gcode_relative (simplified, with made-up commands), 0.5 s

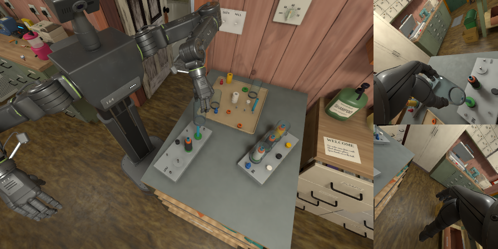R 324 -383 1174, 0 0 -100, 100 0 0, 81, tips 13 -10 103, 18 89 104, 3 90 105, -11 90 102, -24 88 86. L 425 159 1150, 0 1 -100, -92 40 1, 50, tips 13 -5 105, 20 -67 105, 5 -68 105, -8 -35 47, -18 -35 43. Base. Camera 697 -198 1651, -41 41 -81, 75 67 -4

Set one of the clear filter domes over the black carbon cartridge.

T1 G91 G1 X0.1 Y-0.8 Z-0.3
T2 G91 G1 X1.0 Y-59.9 Z-25.7 A-0.1 B-0.4 C-4.6 S35.0
